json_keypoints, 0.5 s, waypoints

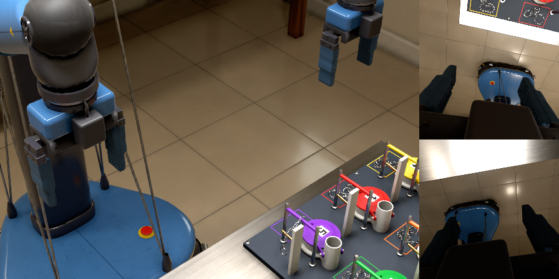R 577 -269 223, 0 0 -100, 0 -100 0, 94. L 581 264 176, 0 0 -100, 0 -100 0, 94. Base. Camera 1162 -561 784, -59 52 -62, 65 76 0
{"right": {"points": [576.6, -269.1, 343.1, 577.0, -212.1, 223.1, 577.0, -326.1, 223.2]}, "left": {"points": [580.7, 263.9, 295.8, 581.0, 206.9, 175.8, 581.0, 320.9, 175.9]}, "base": [0.0, 0.0, 0.000]}

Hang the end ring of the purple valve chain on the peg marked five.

{"right": {"points": [579.2, -269.0, 341.5, 579.3, -212.1, 221.5, 579.3, -326.1, 221.5]}, "left": {"points": [583.2, 263.8, 294.2, 583.1, 206.8, 174.2, 583.1, 320.8, 174.2]}, "base": [50.5, 0.0, 0.000]}
